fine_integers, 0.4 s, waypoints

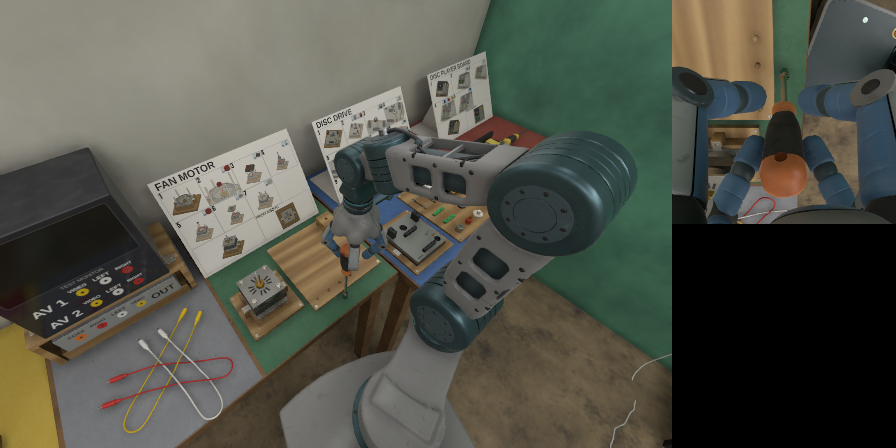R 384 -58 991, 0 0 -100, -89 45 0, 46, tips 0 -32 156, 28 0 155, 0 33 156, -33 0 156. Base. Camera 13 134 1561, 62 -24 -75, -37 -93 0
38409,-5761,99066,-16471,26748,14,4608,0,-3165,15578,2783,0,15517,0,3343,15627,-3295,0,15606,0,0,0

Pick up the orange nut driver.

38403,-5791,98963,-16469,26757,-32,2604,0,-2950,15517,2506,0,15469,0,2554,15411,-2540,0,15387,0,2,0
